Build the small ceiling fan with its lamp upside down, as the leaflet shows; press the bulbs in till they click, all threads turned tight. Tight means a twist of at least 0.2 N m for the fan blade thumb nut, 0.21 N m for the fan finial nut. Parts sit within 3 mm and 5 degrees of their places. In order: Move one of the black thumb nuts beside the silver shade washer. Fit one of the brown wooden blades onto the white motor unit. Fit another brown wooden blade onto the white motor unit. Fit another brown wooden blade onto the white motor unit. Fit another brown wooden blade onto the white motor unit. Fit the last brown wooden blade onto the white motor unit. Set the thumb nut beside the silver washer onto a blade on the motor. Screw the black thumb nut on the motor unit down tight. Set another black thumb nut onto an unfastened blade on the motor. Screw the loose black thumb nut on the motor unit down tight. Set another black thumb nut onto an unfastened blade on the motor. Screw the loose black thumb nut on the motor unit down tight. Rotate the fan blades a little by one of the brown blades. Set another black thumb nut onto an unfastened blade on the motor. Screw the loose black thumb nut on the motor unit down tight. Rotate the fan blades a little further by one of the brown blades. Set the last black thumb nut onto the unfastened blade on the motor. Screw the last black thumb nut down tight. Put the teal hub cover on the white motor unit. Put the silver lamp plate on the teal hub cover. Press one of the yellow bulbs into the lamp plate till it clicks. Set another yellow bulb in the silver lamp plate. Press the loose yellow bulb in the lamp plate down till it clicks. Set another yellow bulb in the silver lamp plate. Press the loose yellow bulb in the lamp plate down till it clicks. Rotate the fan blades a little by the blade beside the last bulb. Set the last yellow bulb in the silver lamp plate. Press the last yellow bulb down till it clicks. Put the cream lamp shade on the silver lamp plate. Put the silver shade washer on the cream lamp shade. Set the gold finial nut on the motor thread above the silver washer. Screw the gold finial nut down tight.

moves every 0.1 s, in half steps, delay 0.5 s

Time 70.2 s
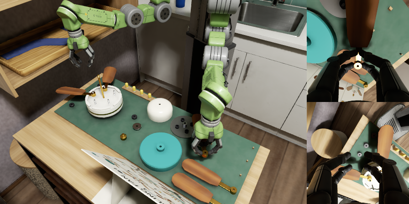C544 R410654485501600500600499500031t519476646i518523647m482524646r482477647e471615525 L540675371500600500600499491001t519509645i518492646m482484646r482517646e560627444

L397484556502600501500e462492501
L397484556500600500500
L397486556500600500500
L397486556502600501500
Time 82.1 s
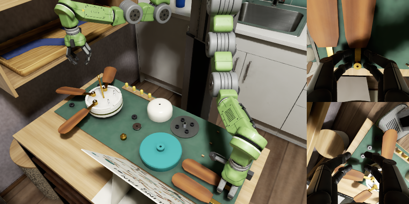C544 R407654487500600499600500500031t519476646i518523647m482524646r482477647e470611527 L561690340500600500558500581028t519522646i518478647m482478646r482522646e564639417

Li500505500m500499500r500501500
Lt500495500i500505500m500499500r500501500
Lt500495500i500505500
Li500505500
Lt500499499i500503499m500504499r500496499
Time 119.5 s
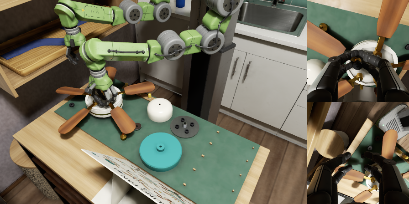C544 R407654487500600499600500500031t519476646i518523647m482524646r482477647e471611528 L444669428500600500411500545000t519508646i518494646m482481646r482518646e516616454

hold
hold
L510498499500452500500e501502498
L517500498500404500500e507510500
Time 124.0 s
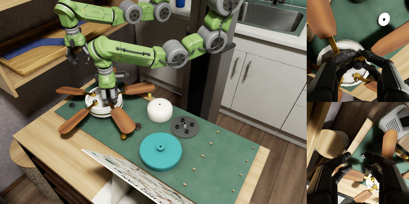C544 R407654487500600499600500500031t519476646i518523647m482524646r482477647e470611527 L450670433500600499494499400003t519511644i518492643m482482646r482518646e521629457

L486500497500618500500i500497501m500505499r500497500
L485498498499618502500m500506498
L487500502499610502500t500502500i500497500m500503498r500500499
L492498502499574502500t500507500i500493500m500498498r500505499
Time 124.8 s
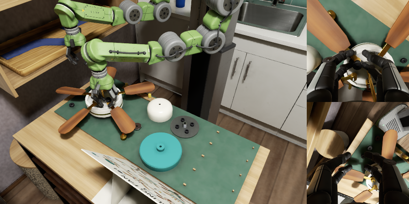C544 R407654487500600499600500500031t519476646i518523647m482524646r482477647e471611527 L445670429500600500403500523018t519517647i518483647m482481648r482518648e517618454

L521498503499382502500
L521500507500382500500
L518498508500382500500
L514498512500382500500
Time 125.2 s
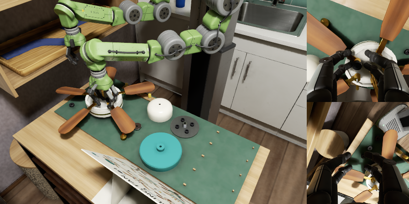C544 R407654487500600499600500500031t519476646i518523647m482524646r482477647e470611527 L444670429500600500403500524031t519524647i518476647m482477646r482524646e517617454

L510500515500382500500t500497500i500503500m500502500r500498500
L508500518500382500500t500495500i500505500m500504500r500495500
L506500517500390500500t500495500i500505500
L503498511500426500500t500495500i500505500m500504500r500495500
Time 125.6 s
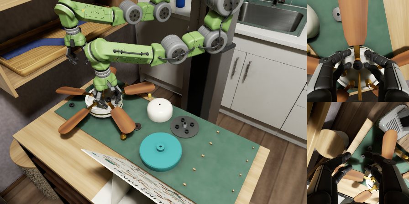C544 R407654487500600499600500500031t519476646i518523647m482524646r482477647e470611527 L448670430500600500419500441032t519524647i518476647m482476646r482525646e520622455

L502498504502476501500i500504500m500504500r500495500
L501498494500540500500m500504500
L501498487500590500500t500494497i500510496m500509497r500490496
L498500483500614500500t500486494i500520491m500521492r500479491
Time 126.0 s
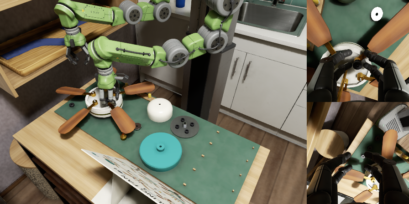C544 R407654487500600499600500500031t519476646i518523647m482524646r482477647e470611527 L450670433500600499494499400025t519520647i518479647m482478646r482522646e521627456

L496500484500618500500t500501501i500499501m500503500r500498500
L492498486500618500500r500498501
L491498488500618500500t500507503i500490504m500503500
L486498492500618500500m500505500
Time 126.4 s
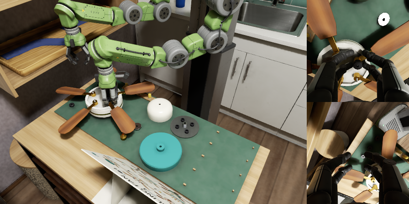C544 R407654487500600499600500500031t519476646i518523647m482524646r482477647e470611527 L450670433500600499503499400017t519517647i518483647m482481647r482519647e521629456

L486500497500618500500
L484498500499618502500m500506499r500496499
L487498502499612502500t500503500i500497500m500504498r500498499
L492498502499574502500t500508500i500492500m500498498r500505499
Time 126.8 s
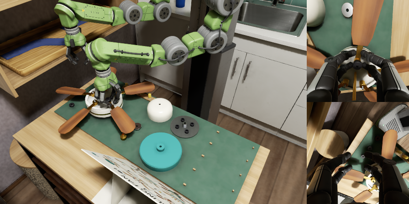C544 R407654487500600499600500500031t519476646i518523647m482524646r482477647e470611527 L448670430500600500427500432009t519513646i518489645m482481647r482518647e520624455

L497500501499532502500i500492500m500497498r500505498
L500500500500510500500m500496498r500505498
L502498501500502500500r500503500
L503498502m500498500
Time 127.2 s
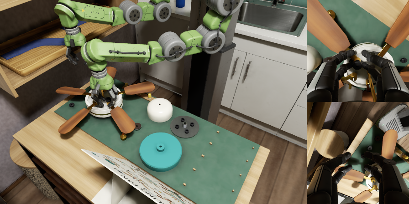C544 R407654487500600499600500500031t519476646i518523647m482524646r482477647e470611527 L445670429500600500403500523015t519516647i518484647m482481648r482518648e517618454

Lm500499501
L504498500500492500500m500499501
L510498499500452500500
Re497502498 L515500497500408500500e508510498
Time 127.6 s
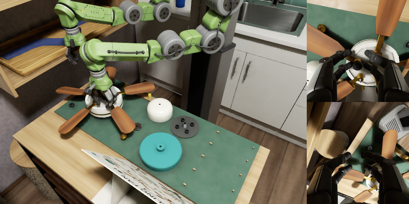C544 R407654487500600499600500500031t519476646i518523647m482524646r482477647e470611527 L443670429500600500412500547031t519523647i518477647m482478646r482523646e516616454

L520500498500386500500e512514500
L521498500500382500500
L519498506500382500500
L517498510500382500500
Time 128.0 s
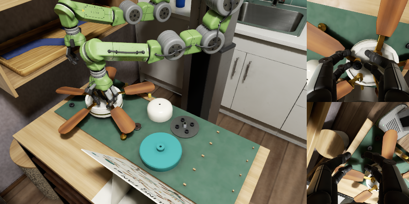C544 R407654487500600499600500500031t519476646i518523647m482524646r482477647e470611527 L444669429500600500409500541031t519524647i518476647m482476646r482524646e516617454

L515500513500382500500
L512498516500382500500t500497500i500503500m500502500r500498500
L508500518500382500500t500495500i500505500m500504500r500495500
L504500516500390500500t500495500m500504500
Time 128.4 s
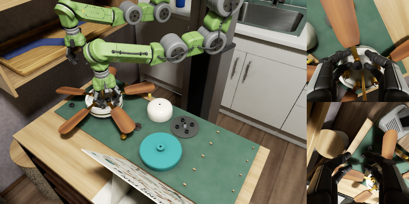C544 R407654487500600499600500500031t519476646i518523647m482524646r482477647e470612527 L447670429500600500408500460031t519524647i518476647m482476646r482524646e519620454

L503498511500426500500t500495500i500505500m500504500r500495500
L502498504500476500500i500504500m500504500r500495500
L501500494500540500500t500499500i500501500m500501500r500499500
L501498487500590500500t500493497i500510496m500511496r500489496
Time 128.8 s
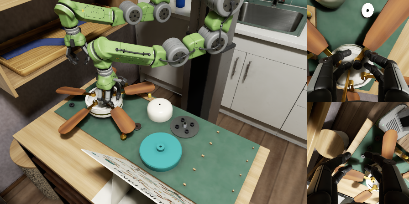C544 R407654487500600499600500500031t519476646i518523647m482524646r482477647e470612527 L450670432500600500473500404029t519522647i518477647m482477646r482523646e521626456

L500498484501614498500t500486493i500521490m500522490r500478490
L496498484500618500500t500481491i500527486m500529486r500471486
L492498486500618500500t500488494i500518491m500527487r500473487
L490496490500618500500t500494498i500508497m500522491r500479491
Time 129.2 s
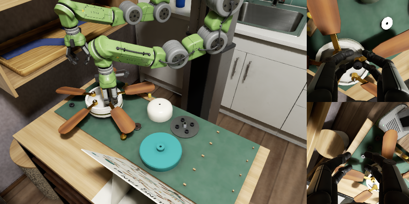C544 R407654487500600499600500500031t519476646i518523647m482524646r482477647e470612527 L450670433500600499511499401018t519516647i518483647m482480647r482519647e521629457

L486496492500618500500t500510504i500487506m500502501r500500501
L485498494499618502500t500510504
L485498498499618502500m500504501r500499501
L487498502500610500500t500507501i500492501m500502500r500502500
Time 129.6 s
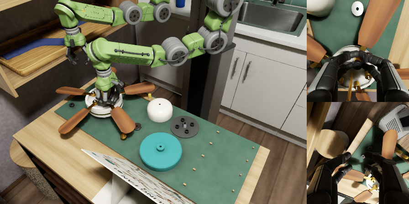C544 R407654487500600499600500500031t519476646i518523647m482524646r482477647e470612527 L449670430500600500434500425000t519507642i518496641m482482645r482516645e520625455

L492498502500574500500t500509500i500490500m500496499r500507500
Re497502498 L499500502500526500500t500507500i500493500m500495499r500507500e498488499
L507498500501460503500m500495499
L517498498501408503500m500498500r500501500
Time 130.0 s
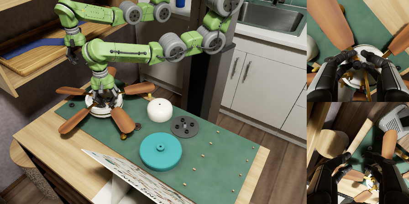C544 R407654487500600499600500500031t519476646i518523647m482524646r482477647e470612527 L445670428500600499400500502013t519515646i518486646m482480647r482518647e518619454

L523500500500386500500
Re497492498 L521498503500382500500
L518500505500382500500
L516500509500382500500
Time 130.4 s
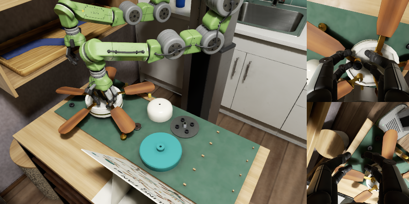C544 R407654487500600499600500500031t519476646i518523647m482524646r482477647e470612527 L444670429501600500409501541031t519524646i518477646m482477647r482524647e516616454

L514498512500384500500
L512500516500384500500t500498500i500502500m500503500r500496499
L508500518500382500500t500496500i500504500m500505500r500494499
L505498519502388501500t500496500i500504500m500505500r500494500
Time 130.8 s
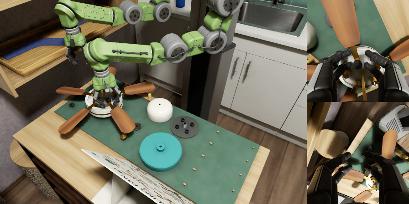C544 R407654487500600499600500500031t519476646i518523647m482524646r482477647e470612527 L447669429500600500409500459031t519524646i518477646m482476647r482524647e519621454

L503498511502426501500t500496500i500504500m500505500r500495500
L502500504501476498500t500496500i500504500m500504500r500499500
L503500495501540498500t500498499i500503499m500505498r500495498
L502500485500592500500t500490496i500516494m500518493r500482493
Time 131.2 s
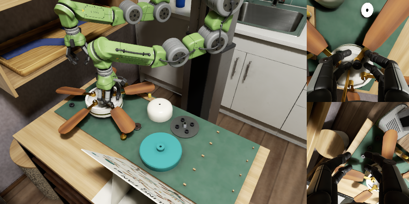C544 R407654487500600499600500500031t519476646i518523647m482524646r482477647e470611527 L450670432500600499473499404030t519523646i518477646m482477647r482523647e521626456

L499498481500614500500t500480490i500529484m500532483r500467483
L496498484500618500500t500474486i500536477m500542474r500459474
L492498486500618500500t500483490i500523485m500540475r500461476
L491496488499616502500t500490495i500514493m500533482r500468483
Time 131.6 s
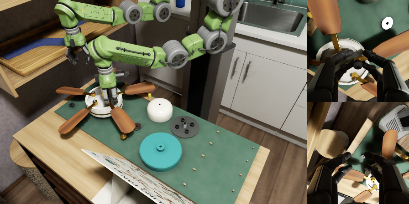C544 R407654487500600499600500500031t519476646i518523647m482524646r482477647e470611527 L450670434500600500511500401020t519518646i518482646m482481647r482520647e521629457

L487496490499618502500t500497498i500505498m500524489r500477490
L485496494499618502500t500504501i500496502m500515494r500486495
L485496498499618502500t500511503i500486505m500505498r500496499
L486496501499610502500t500510503i500486505m500504499r500497499
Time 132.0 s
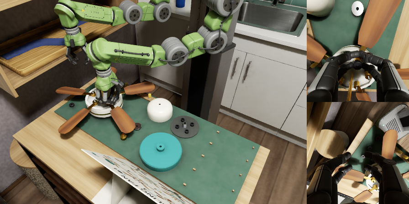C544 R407654487500600499600500500031t519476646i518523647m482524646r482477647e470611527 L449670430501600500434501425000t519507642i518498639m482483646r482516645e520625455

L490498501500574500500t500508503i500487504m500502499r500499500
L497498501500526500500t500506502i500490502m500498500r500503500
Re497502498 L510498499500462500500t500506501i500491502m500496500r500506500e504498500
L517498498499410502500m500496500r500506500e512510500
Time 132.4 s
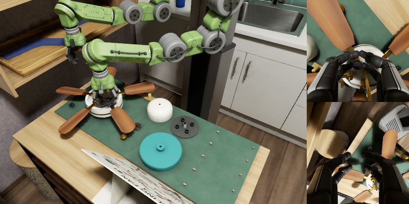C544 R407654488500600499600500500031t519476646i518523647m482524646r482477647e471611528 L445670429500600500400500502000t519510642i518496641m482482646r482517646e518620454

L521500500499386502500
L521500503500382500500i500499500
L519498506502382501500t500499500
L517500510500382500500i500501500
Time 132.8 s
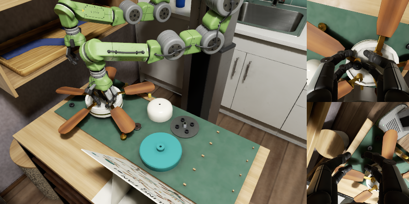C544 R407654487500600499600500500031t519476646i518523647m482524646r482477647e470611527 L444670429500600500409501541025t519521646i518480646m482479646r482519646e516616454

L514500512500382500500
L512498516500382500500t500499500i500503500m500503500r500498500
L508498518500382500500t500496500i500505500m500505500r500495500
L504500516502390501500i500505500
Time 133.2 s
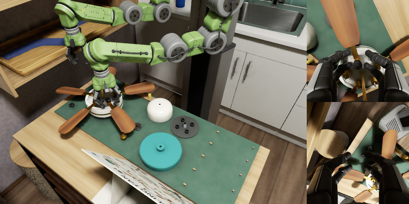C544 R407654487500600499600500500031t519476646i518523647m482524646r482477647e470612527 L447670429500600499408500460033t519525646i518475647m482476646r482524646e519620455

L503500511502426501500t500496501i500505500m500505500r500495500
L502498504501474498500t500496501i500504500m500504500r500495500
L503498495501540498500t500501500i500501500m500501500r500499500
L501498487500592500500t500494497i500511496m500512496r500488496
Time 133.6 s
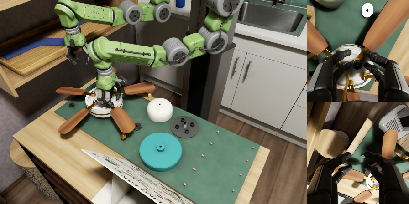C544 R407654487500600499600500500031t519476646i518523647m482524646r482477647e470612527 L450670432500600499473499404030t519523646i518477647m482477646r482523646e521626456

L498500483500614500500t500485493i500523489m500524489r500476489
L496498484500618500500t500477489i500533481m500536480r500465481
L492498486500618500500t500480489i500528482m500540476r500462477
L489498487499618502500t500487493i500517490m500534481r500467482
